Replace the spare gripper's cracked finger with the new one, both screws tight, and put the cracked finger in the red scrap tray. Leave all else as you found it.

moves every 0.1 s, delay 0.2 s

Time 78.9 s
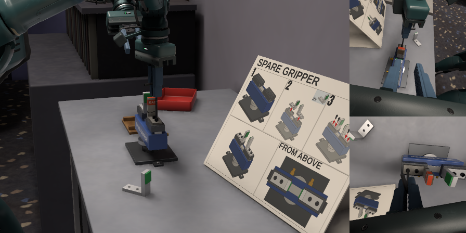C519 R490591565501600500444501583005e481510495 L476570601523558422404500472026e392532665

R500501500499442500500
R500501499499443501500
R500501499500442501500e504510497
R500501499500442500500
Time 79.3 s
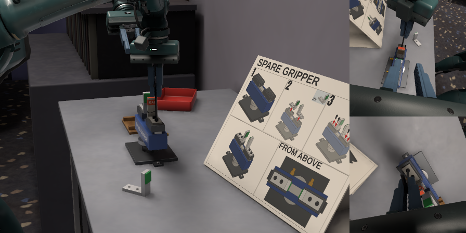C519 R490591565501600500400501508005e483515493 L476570601523558422404500472026e392532665

R500501500499442500500
R501501500499442500500
R501501500499442500500
R500501500499442500500e501505500
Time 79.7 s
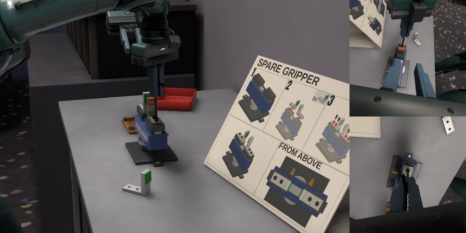C519 R490591565500600500439501421005e485519492 L475570601523558422404500472026e392532665

R500501500499442500500
R500501500499442500500
R500501500499442500500
R500501500499442500500
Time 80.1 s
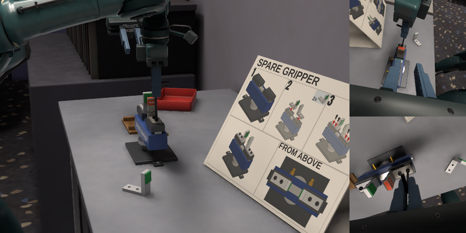C519 R490591565500600500523500403005e486522491 L475570601523558422404500472026e392532665

R500501500499446500500
R500501500500467500500
hold
hold
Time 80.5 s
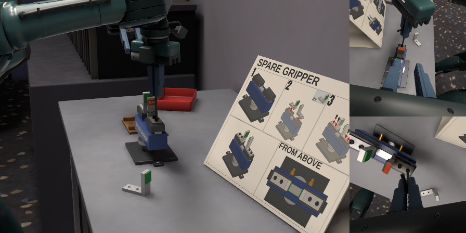C519 R490591566500600500589500455005e487526491 L476570601523558422404500472026e392532665

hold
R500497500500506500500
R500494500500515500500e499493501
R500494500500533500500e498490501
